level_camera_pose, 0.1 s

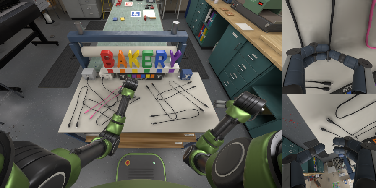R 480 585 320, -12 87 48, -98 -19 10, 17, tips 0 -17 129, 12 17 131, -12 16 130. L -83 717 486, 6 100 3, -49 0 87, 1, tips 0 8 126, 12 -9 130, -12 -11 130. Base. Head 0 55. Camera 720, 0 82 57, 100 0 0
R620646330488587548402481510017t500500500i500500500m500500500 L479679371506600503451500587001t500500500i500500500m500500500 B500500500 E500500

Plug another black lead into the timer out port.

Rt500500499 L479679371506600503451500587000t500483487i500515490m500517489
